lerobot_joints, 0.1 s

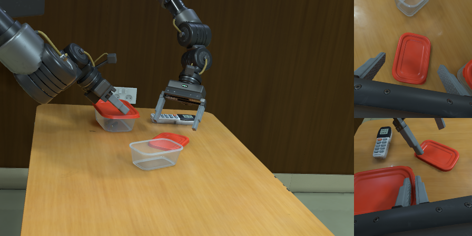R joints 43 -15 -110 89 20 -78 -120, 351 255 77, 62 44 -65, 63 -77 8, 11. L joints 81 48 -123 84 -29 30 -143, 503 288 57, -6 -61 -79, -99 11 0, 110. Torso joints 738. Camera 825 -1073 474, -22 94 -28, 96 26 11
{"right_j1.pos": 43.5, "right_j2.pos": -15.4, "right_j3.pos": -110.1, "right_j4.pos": 88.5, "right_j5.pos": 19.5, "right_j6.pos": -77.9, "right_j7.pos": -119.9, "right_grip.pos": 10, "left_j1.pos": 81.0, "left_j2.pos": 47.6, "left_j3.pos": -122.9, "left_j4.pos": 84.0, "left_j5.pos": -28.6, "left_j6.pos": 29.5, "left_j7.pos": -143.4, "left_grip.pos": 100, "t1.pos": 738.1}

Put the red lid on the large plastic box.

{"right_j1.pos": 38.9, "right_j2.pos": -13.4, "right_j3.pos": -100.8, "right_j4.pos": 90.8, "right_j5.pos": 9.4, "right_j6.pos": -72.6, "right_j7.pos": -126.3, "right_grip.pos": 7, "left_j1.pos": 81.1, "left_j2.pos": 47.7, "left_j3.pos": -122.9, "left_j4.pos": 84.1, "left_j5.pos": -28.6, "left_j6.pos": 29.5, "left_j7.pos": -143.4, "left_grip.pos": 100, "t1.pos": 738.1}
